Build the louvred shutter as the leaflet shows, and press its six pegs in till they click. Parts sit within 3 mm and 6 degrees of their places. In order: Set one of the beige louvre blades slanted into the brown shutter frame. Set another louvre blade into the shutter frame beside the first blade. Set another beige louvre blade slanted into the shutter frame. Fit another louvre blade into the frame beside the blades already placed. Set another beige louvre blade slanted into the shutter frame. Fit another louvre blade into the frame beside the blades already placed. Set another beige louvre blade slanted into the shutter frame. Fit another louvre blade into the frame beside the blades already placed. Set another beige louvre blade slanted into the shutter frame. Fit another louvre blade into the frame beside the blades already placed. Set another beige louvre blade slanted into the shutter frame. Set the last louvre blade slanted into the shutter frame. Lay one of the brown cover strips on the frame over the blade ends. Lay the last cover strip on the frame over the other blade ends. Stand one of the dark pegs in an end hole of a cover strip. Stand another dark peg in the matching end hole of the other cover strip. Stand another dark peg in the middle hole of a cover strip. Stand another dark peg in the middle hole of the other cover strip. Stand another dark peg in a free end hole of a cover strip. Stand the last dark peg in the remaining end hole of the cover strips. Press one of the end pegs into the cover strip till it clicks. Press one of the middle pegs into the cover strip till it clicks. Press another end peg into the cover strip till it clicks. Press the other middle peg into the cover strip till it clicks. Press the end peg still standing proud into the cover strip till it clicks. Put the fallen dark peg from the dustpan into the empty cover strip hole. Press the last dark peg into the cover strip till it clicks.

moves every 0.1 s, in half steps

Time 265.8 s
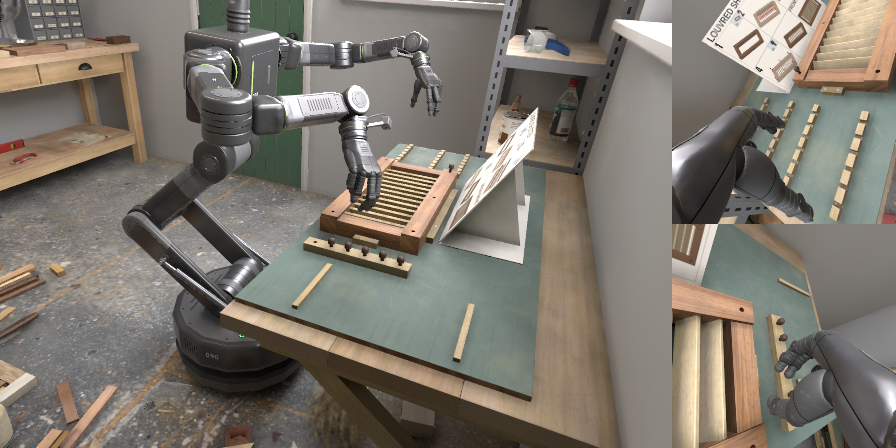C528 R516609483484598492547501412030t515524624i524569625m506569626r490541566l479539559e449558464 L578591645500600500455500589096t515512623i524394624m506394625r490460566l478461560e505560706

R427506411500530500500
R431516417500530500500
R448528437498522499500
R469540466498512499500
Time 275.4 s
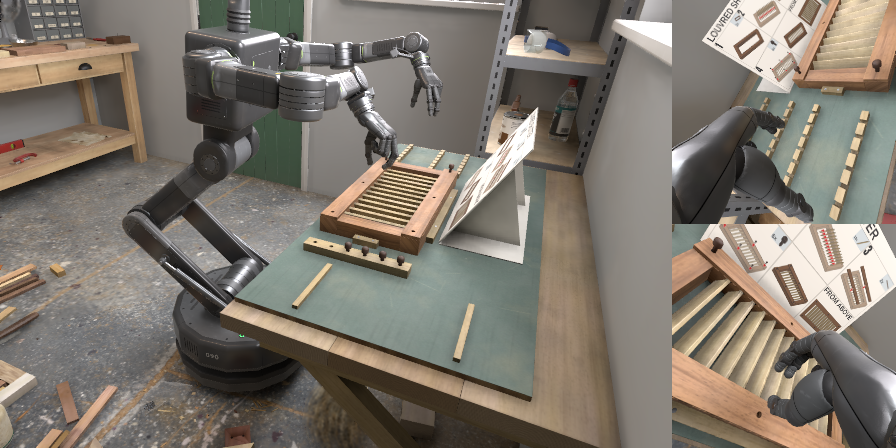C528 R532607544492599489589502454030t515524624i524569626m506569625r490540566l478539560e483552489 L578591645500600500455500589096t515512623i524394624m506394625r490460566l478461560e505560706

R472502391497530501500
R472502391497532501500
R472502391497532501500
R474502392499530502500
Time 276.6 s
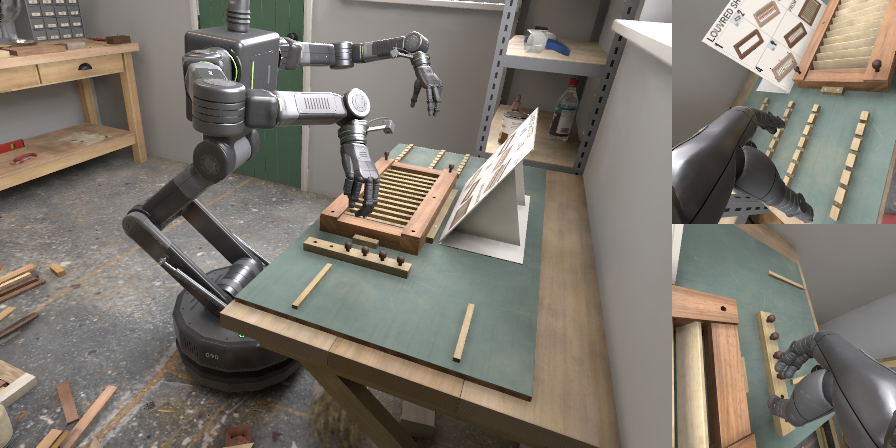C528 R516610476483598494541501409030t515524624i524569626m506569625r490540566l478539560e446553463 L578591645500600500455500589096t515512623i524394624m506394625r490460566l478461560e505560706

R475518400497528501500
R480530423498522499500
R488540460498512499500
R496534488
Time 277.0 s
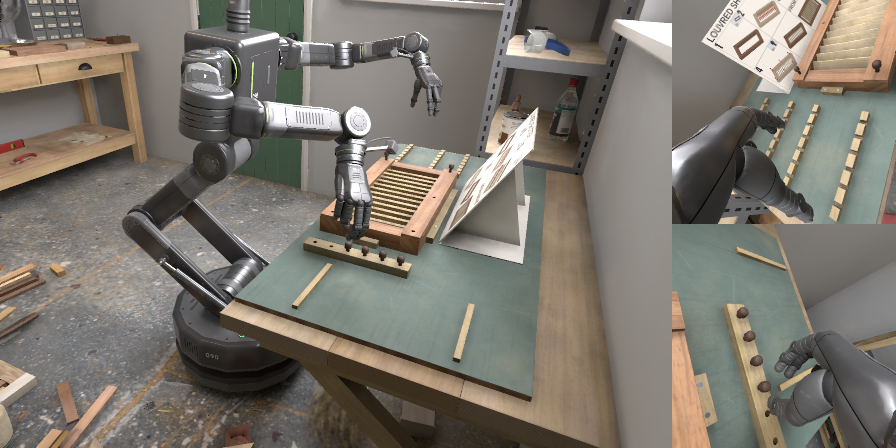C528 R512617463482598496529501404030t515524624i524569626m506569625r490540566l478539560e440555461 L578591645500600500455500589096t515512623i524394624m506394625r490460566l478461560e505560706

R500516500
R499502502
hold
hold
hold
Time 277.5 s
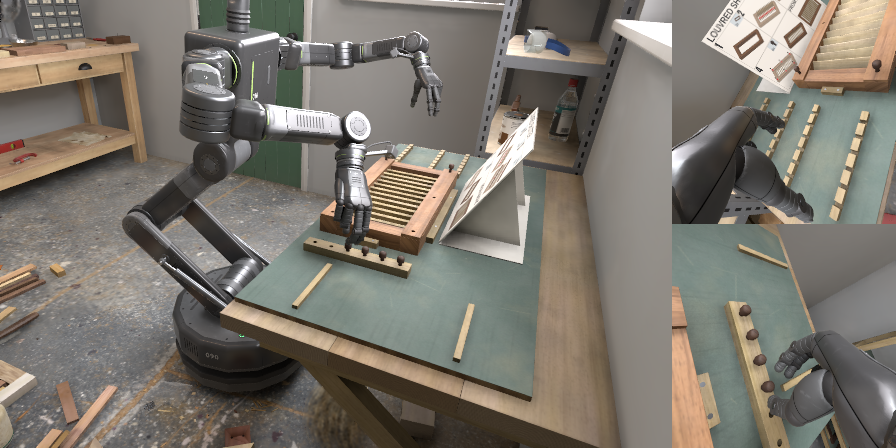C528 R513618463482598495529501404030t515524624i524569626m506569625r490540566l478539560e441556462 L578591645500600500455500589096t515512623i524394624m506394625r490460566l478461560e505560706

hold
R499498502
hold
R499498502
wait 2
R497510501t500503500i500496500m500497500
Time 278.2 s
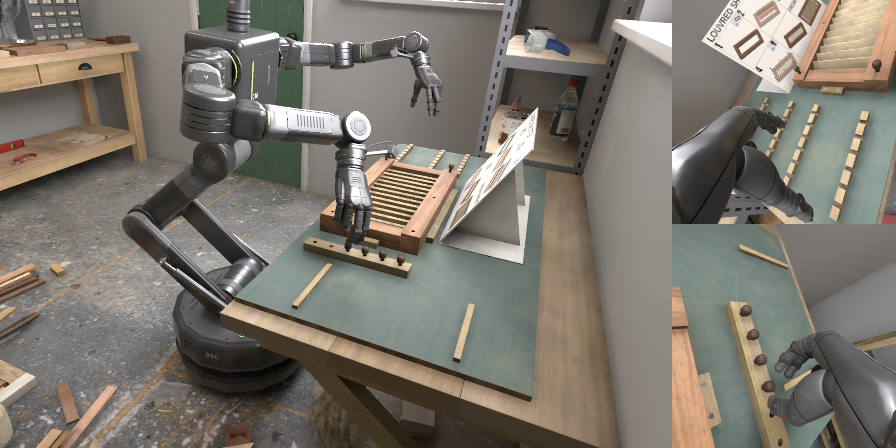C528 R513619463482598495529501404029t515524624i524569626m506569625r490540566l478539560e441556462 L578591645500600500455500589096t515512623i524394624m506394625r490460566l478461560e505560706

R497522501t500505500i500494500m500495500
R498528499t500505500i500494500m500495500
R498526499t500505500i500494500m500495500
R497516501t500504500i500494500m500495500
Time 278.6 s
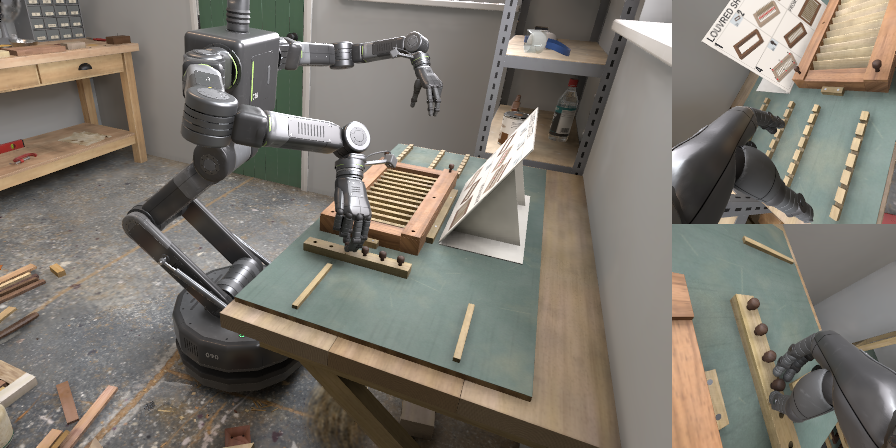C528 R513624463482598495529501404016t515530624i524561626m506563625r490540566l478539560e441558462 L578591645500600500455500589096t515512623i524394624m506394625r490460566l478461560e505560706

Rt500504500i500494500m500495500
Rt500504500i500494500m500495500
Rt500504500i500494500m500495500
Rt500501499i499497499m500499499
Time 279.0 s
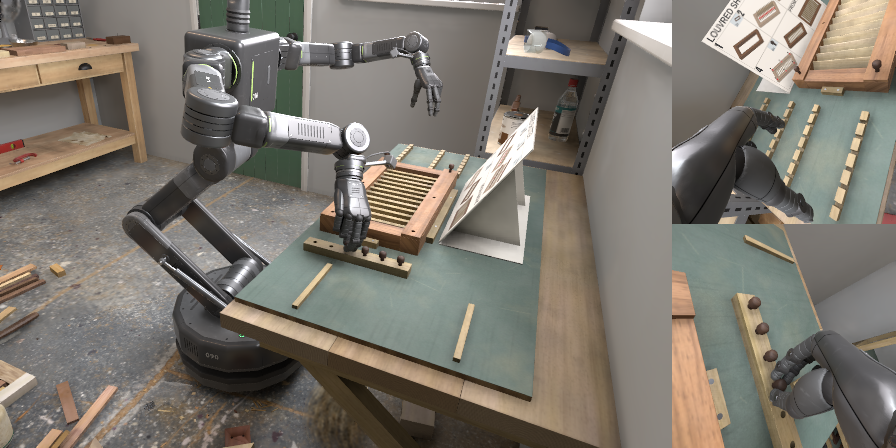C528 R513625463482598495529500404009t515533625i525556626m506558626r490540566l478539560e442558462 L578591645500600500455500589096t515512623i524394624m506394625r490460566l478461560e505560706

Rt500506498i499497498m500498498r500500499l501500499
Rt501510497i499496498m500496498r500500497l501500497
Rt501508498i499497499m500497499
Rr500500497l501500497
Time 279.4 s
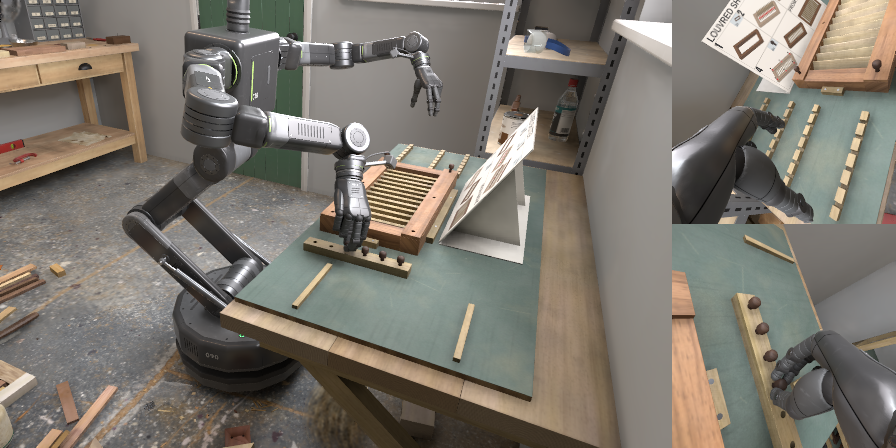C528 R513625463482598495529501404008t515534624i524556626m506559625r490540563l479539557e442558462 L578591645500600500455500589096t515512623i524394624m506394625r490460566l478461560e505560706

R498494499i499496498m500496498r500500497l501500497
R498474499
R499448502r500500497l500500498
R507424509501496498500
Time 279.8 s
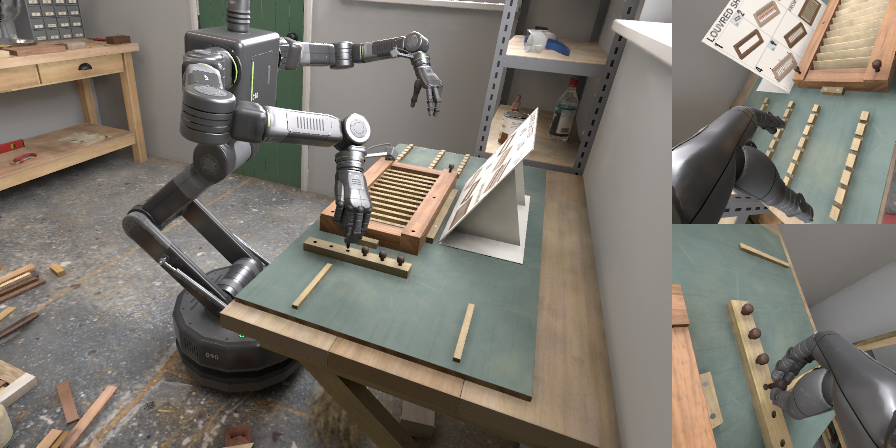C528 R513618464482598495529501404008t515534624i524555625m507558625r490540560l479539554e441557462 L578591645500600500455500589096t515512623i524394624m506394625r490460566l478461560e505560706

R516418520500492500500t500508498r500501498l500501498
R537440545499482497500r500501498
R559470569499470497500
R570488579499464497500r500501498l500501499
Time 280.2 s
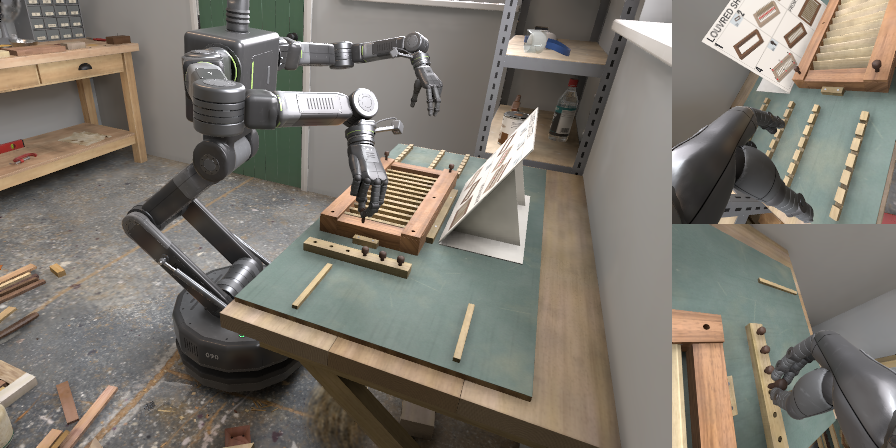C528 R522608474485599492544499410008t515534624i524555625m507559625r490541558l479540552e446554463 L578591645500600500455500589096t515512623i524394624m506394625r490460566l478461560e505560706

R574494581501464498500e563492526
R571498582501464496500
R571498582499464496500r499501499l500501499
R569498581499464496500
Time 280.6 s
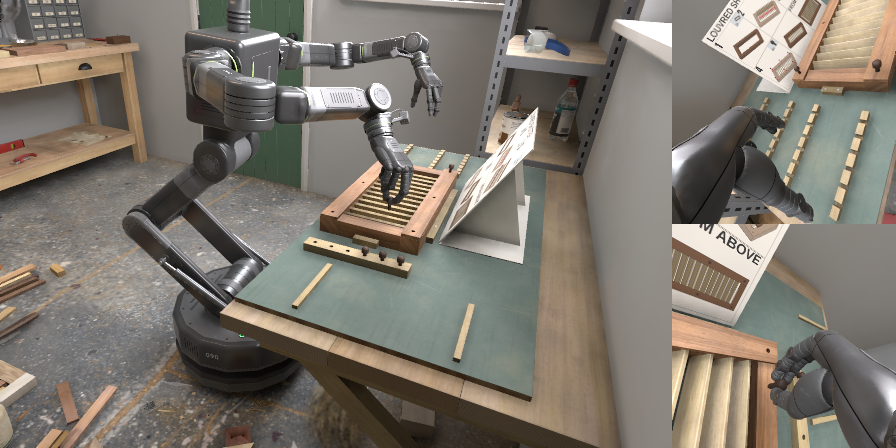C528 R536607489489599489563499423008t515534624i524555625m507559625r490542557l478541552e459553469 L578591645500600500455500589096t515512623i524394624m506394625r490460566l478461560e505560706

R570496579501466496500
R572496580501464496500
R570496579499464496500
R570498579499464496500
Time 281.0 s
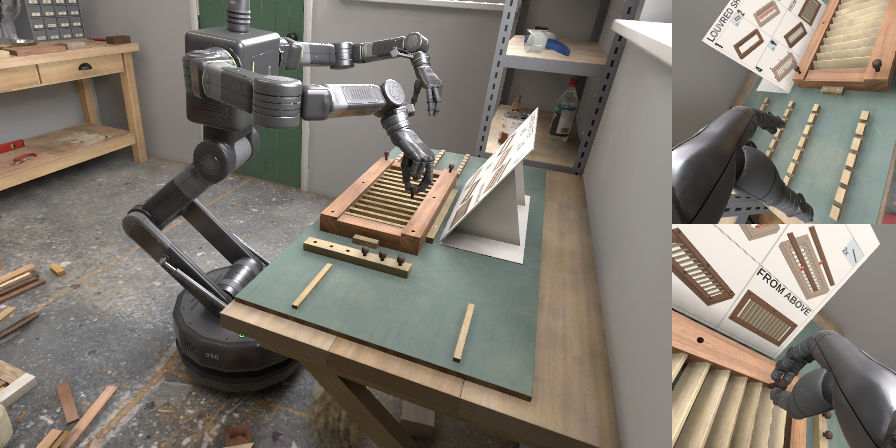C528 R553607507494599486583497444008t515534624i524555625m507559625r490542556l478542551e471553477 L578591645500600500455500589096t515512623i524394624m506394625r490460566l478461560e505560706

R570498579501464496500
R568498579501466496500
R566500574499468496500
R547510554499476497500
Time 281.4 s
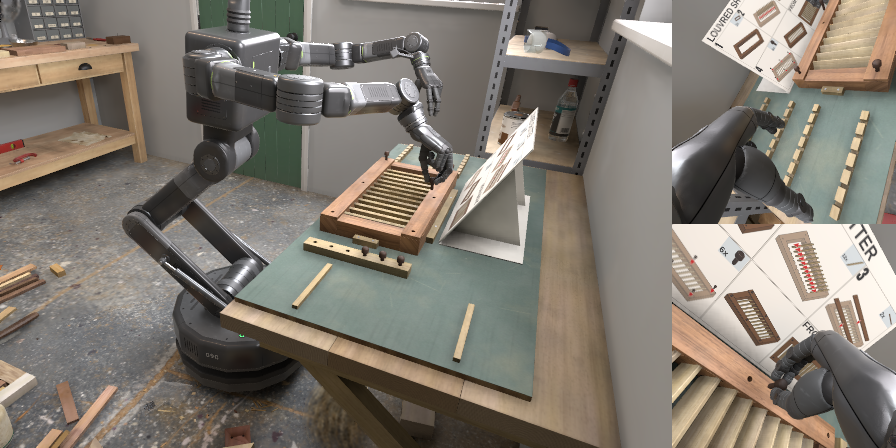C528 R568607523499599485594495465008t515534624i524555625m507559625r490542556l478542551e482554488 L578591645500600500455500589096t515512623i524394624m506394625r490460566l478461560e505560706

R526520530501484498500
R509516510
hold
hold
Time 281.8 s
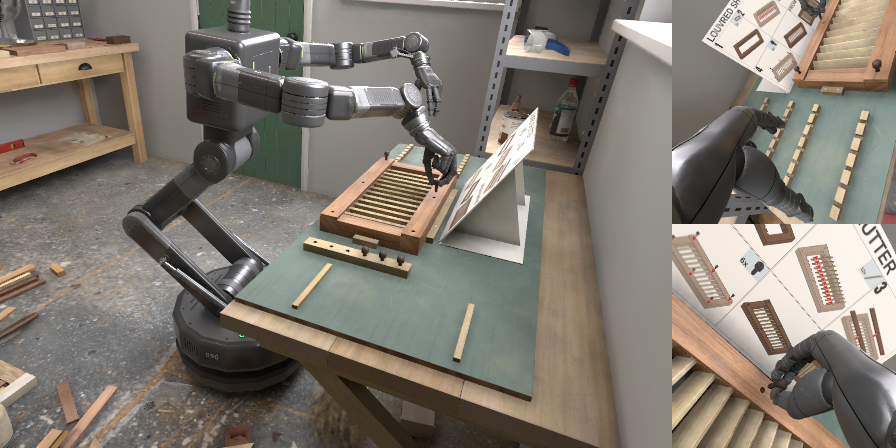C528 R571610526500599486595495469008t515534624i524555625m507559625r490542556l478542551e484555491 L578591645500600500455500589096t515512623i524394624m506394625r490460566l478461560e505560706

hold
hold
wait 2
R497498497
hold
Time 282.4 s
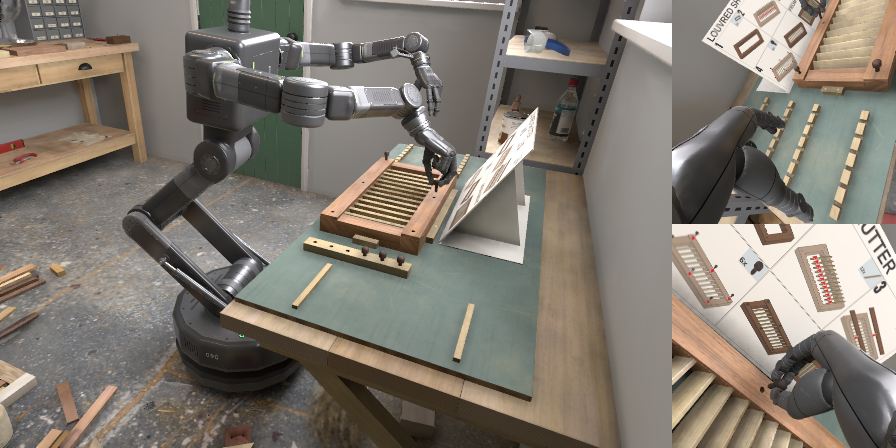C528 R571610526501599486595495469008t515534624i524555625m507559625r490542556l478542551e484555491 L578591645499600500455500589096t515512623i524394624m506394625r490460566l478461560e505560706

R497498497
hold
hold
Ri499497499m499495498r500501500
R498502499499500502500
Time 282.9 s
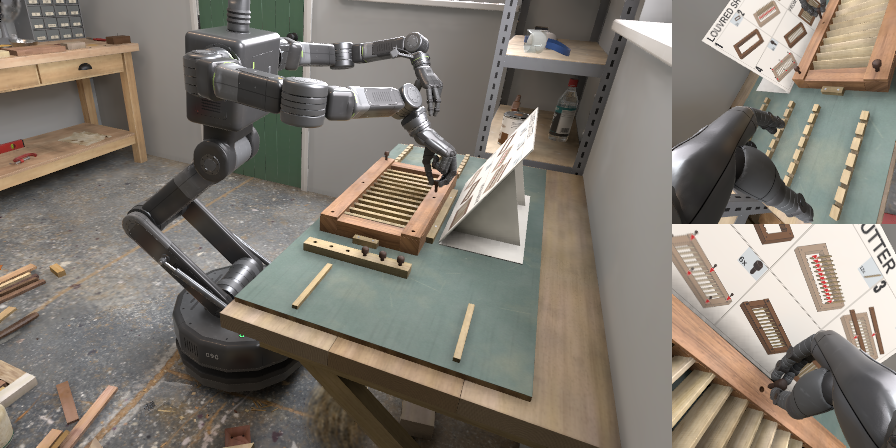C528 R570610526500599486595495469008t515534624i524555625m506559625r490542556l478542551e484555491 L578591645499600500455500589096t515512623i524394624m506394625r490460566l478461560e505560706

R497508501498500506500
R499514502497500508500
R499516502497500508500
R498514499
